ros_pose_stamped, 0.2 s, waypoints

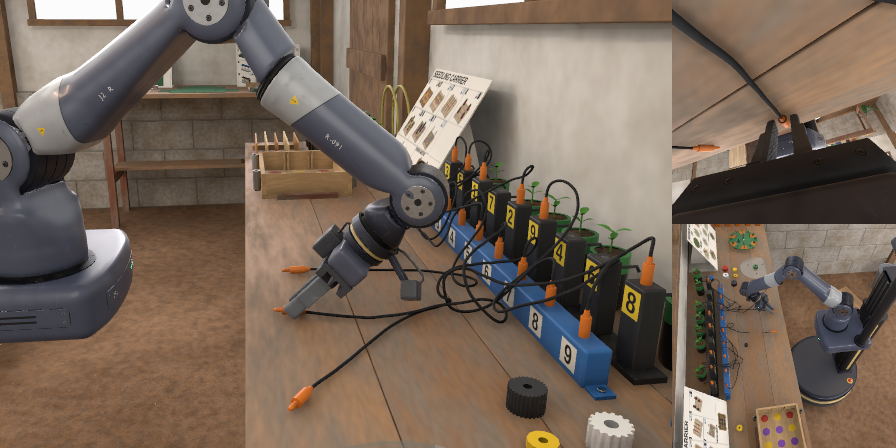R 437 -140 17, -68 20 -71, -29 -96 0, 21. Base. Camera 391 -924 373, 12 95 -30, 99 -12 0
pose: {position: {x: 0.4366, y: -0.1396, z: 0.0170}, orientation: {x: -0.914, y: 0.136, z: 0.379, w: 0.054}}
gripper: {position: 0.0207}
base: {forward: 0.0000, left: 0.0000, turn_left: 0.000}

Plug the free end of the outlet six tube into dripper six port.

pose: {position: {x: 0.4369, y: -0.1398, z: 0.0143}, orientation: {x: -0.914, y: 0.135, z: 0.379, w: 0.054}}
base: {forward: 0.0000, left: -0.0001, turn_left: 0.000}
